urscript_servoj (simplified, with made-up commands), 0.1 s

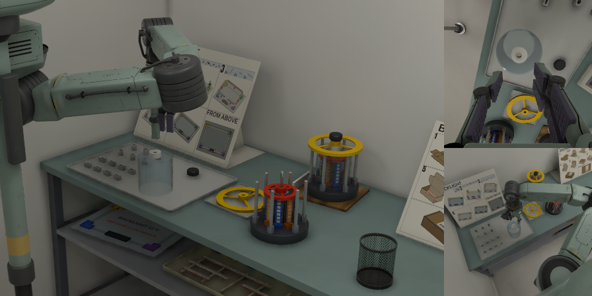R joints 68 100 -81 126 -78 92 -51, 605 -30 177, 1 -2 -100, 94 34 0, 45. Torso joints 589. Camera -604 -1301 827, 70 61 -37, 67 -75 2
servoj([1.1947, 1.7382, -1.4055, 2.2067, -1.3536, 1.6122, -0.8935])
rq_move(159)
set_torso([0.589])

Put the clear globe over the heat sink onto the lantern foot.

servoj([1.1601, 1.7418, -1.4041, 2.2189, -1.3437, 1.6020, -0.8490])
